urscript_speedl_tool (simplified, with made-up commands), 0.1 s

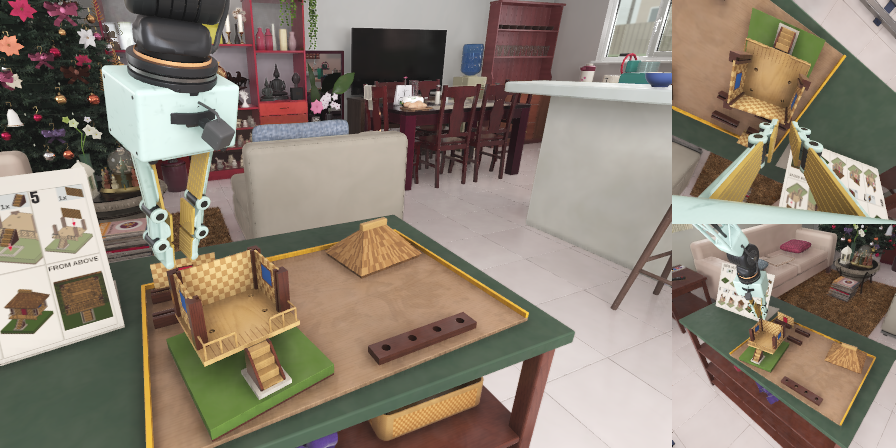R -231 238 492, -23 95 20, -66 0 -75, 23. Base. Camera 435, 0 39 92, 100 1 0

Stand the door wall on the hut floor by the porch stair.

speedl(in_tool([-0.106, -0.057, 0.034, -0.24, 0.03, -0.61]), a=5)
rq_move(222)
set_base([0.000, 0.000, 0.00])
